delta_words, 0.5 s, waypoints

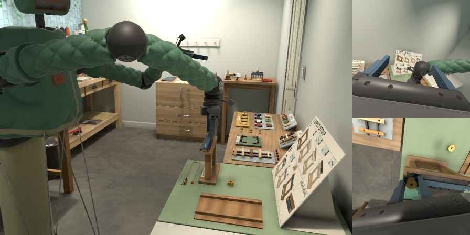R 154 429 1291, 0 100 0, 16 0 -99, 34. L 102 120 1476, 73 7 -68, -66 -16 -73, 110. Base. Camera 597, 0 27 96, 100 -1 0

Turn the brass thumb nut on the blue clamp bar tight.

R left 1 ccw 62 L tipaway 0 B500500500
